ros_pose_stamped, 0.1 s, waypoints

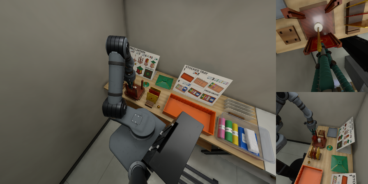R 397 -241 165, 0 -1 -100, -74 -67 1, 7. Camera -13 116 882, 37 -42 -83, -75 -67 0
pose: {position: {x: 0.3971, y: -0.2409, z: 0.1646}, orientation: {x: 0.914, y: -0.405, z: 0.003, w: 0.005}}
gripper: {position: 0.0074}

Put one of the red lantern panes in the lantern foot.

pose: {position: {x: 0.3972, y: -0.2411, z: 0.1653}, orientation: {x: 0.914, y: -0.406, z: 0.004, w: 0.001}}
gripper: {position: 0.0256}
